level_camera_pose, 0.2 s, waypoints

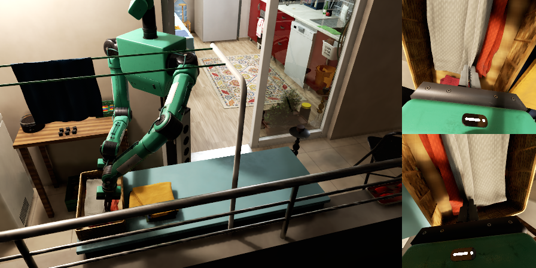R -510 1168 1223, -24 97 -5, -94 -24 -23, 3. L -458 1170 1022, -23 97 -6, 95 23 22, 4. Base. Camera 2013, 0 58 82, 100 -1 0
R373792556476597495406476477003 L386793506477597494595523522004 B500500500

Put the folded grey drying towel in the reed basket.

R373792556478597495405477477000 L387793506479598494595522522001
